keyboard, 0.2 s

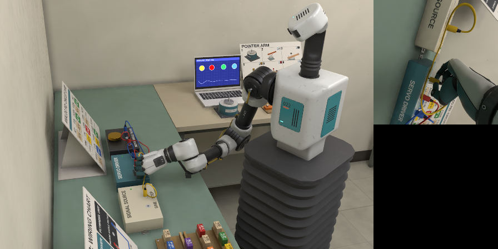R -165 904 1350, -75 43 50, -54 3 -84, 1, tips 16 35 106, 18 57 109, 6 45 63, -10 43 56, -22 42 51. Base. Camera 977, 2 46 89, 100 -4 0

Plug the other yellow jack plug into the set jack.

> d1 f4 w1 x1
